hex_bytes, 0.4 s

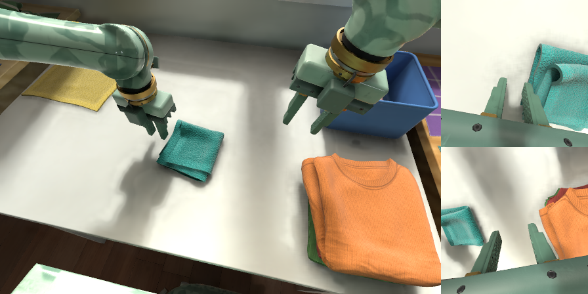R 145 295 242, -16 99 4, 94 16 -30, 41. L -152 415 310, 2 100 -1, 93 -2 -36, 24. Base. Head 12 57. Camera 448, 0 84 54, 100 0 0

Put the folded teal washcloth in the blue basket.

7755559CA8008008009FE7FA6D76238377EF96DBDD800800800800800
